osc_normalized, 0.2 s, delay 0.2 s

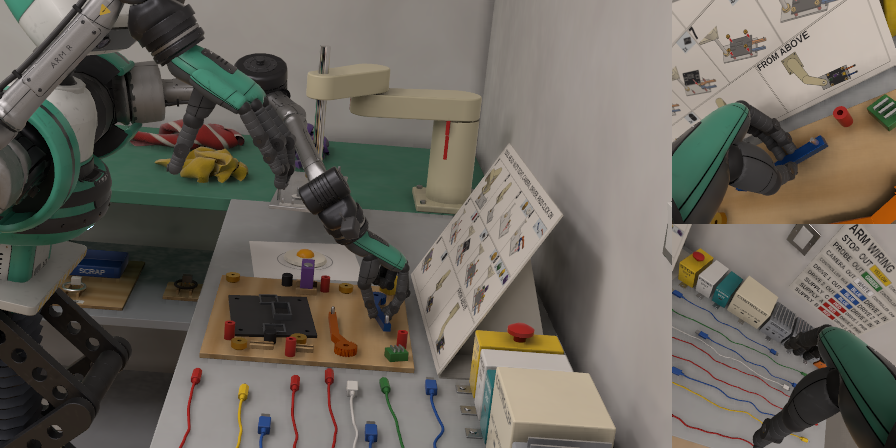R 396 -473 388, 0 0 -100, 100 0 0, 96, tips 15 -12 123, 21 106 124, 4 106 125, -13 107 122, -28 104 102. L 578 31 37, 0 0 -100, -96 -29 0, 7, tips 14 -36 124, 23 -57 125, 6 -58 125, -9 -40 58, -21 -40 53. Base. Camera 566 -1638 713, -4 95 -31, 99 7 8

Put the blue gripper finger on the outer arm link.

[0.000, 0.000, 0.000, 0.000, 0.000, 0.000, -1.00, 0.000, 0.000, 0.000, 0.000, 0.000, 0.000, 0.000, 0.000, 0.000, 0.000, 0.000, 0.000, 0.000, 0.000, 0.000, -0.119, 0.216, 0.100, -0.002, 0.003, -0.052, 1.00, 0.000, 0.000, 0.000, 0.000, 0.000, 0.000, 0.000, 0.000, 0.000, 0.000, 0.000, 0.000, -0.002, -0.005, -0.006, 0.000, 0.000, 0.000]
